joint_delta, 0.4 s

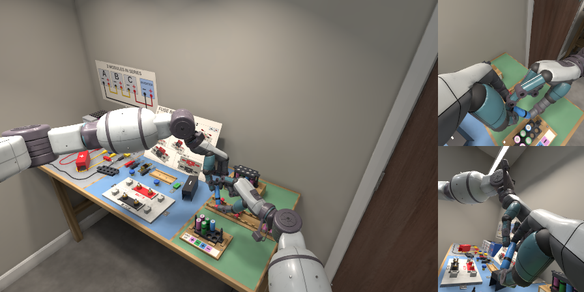R joints 44 28 -37 85 125 -45 -60, 709 29 1046, 3 84 -54, 41 48 77, 44, tips 23 14 154, 21 101 155, 9 56 79. L joints 79 39 -71 93 78 -65 36, 724 55 1068, -32 -27 -91, -91 37 21, 3, tips 21 -41 153, 24 -74 155, 9 -54 80. Torso joints 557. Base. Camera 144 -287 1622, 75 44 -50, 52 -85 4

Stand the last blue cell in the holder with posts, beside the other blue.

R504528500513517501511514t499491500i500509500m500499512 L497503500501500502498497t501490498i501510497m500499499 B500500500
